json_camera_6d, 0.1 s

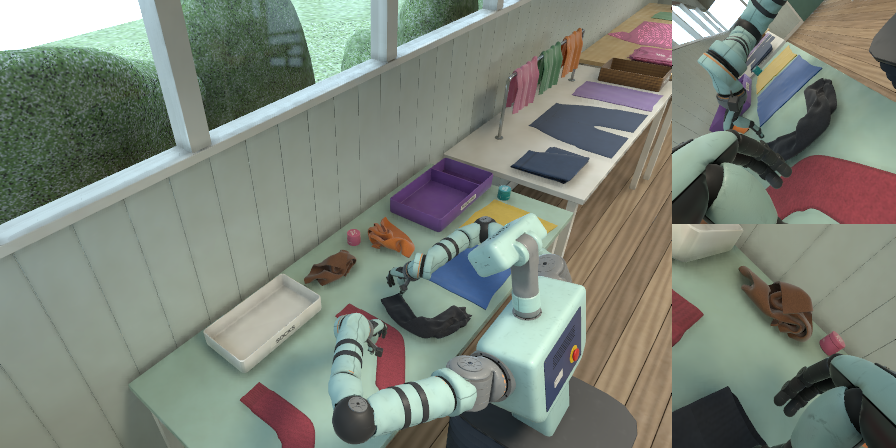R 209 222 1711, 1 77 63, -57 -51 64, 38, tips 13 14 104, 18 64 105, 3 65 105. L 118 343 1430, 10 74 66, -51 61 -61, 48, tips 13 -9 105, 18 -70 105, 4 -69 105. Base. Camera 1267, -5 -80 -59
{"right": {"position": [0.209, 0.222, 1.711], "rotation": [-0.819, 0.373, -0.437, -0.574, -0.511, 0.639], "gripper": 0.038, "thumb": [0.013, 0.014, 0.104], "index": [0.018, 0.064, 0.105], "middle": [0.003, 0.065, 0.105]}, "left": {"position": [0.118, 0.343, 1.430], "rotation": [0.854, 0.275, -0.442, -0.510, 0.609, -0.607], "gripper": 0.048, "thumb": [0.013, -0.009, 0.105], "index": [0.018, -0.070, 0.105], "middle": [0.004, -0.069, 0.105]}, "base": [0.000, 0.000, 0.000]}

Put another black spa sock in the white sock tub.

{"right": {"position": [0.209, 0.222, 1.713], "rotation": [-0.818, 0.373, -0.437, -0.575, -0.511, 0.639], "gripper": 0.038, "thumb": [0.013, 0.014, 0.104], "index": [0.018, 0.065, 0.105], "middle": [0.003, 0.065, 0.105]}, "left": {"position": [0.120, 0.343, 1.431], "rotation": [0.854, 0.275, -0.442, -0.510, 0.609, -0.607], "gripper": 0.049, "thumb": [0.013, -0.009, 0.105], "index": [0.018, -0.070, 0.105], "middle": [0.004, -0.070, 0.105]}, "base": [0.000, 0.000, 0.000]}
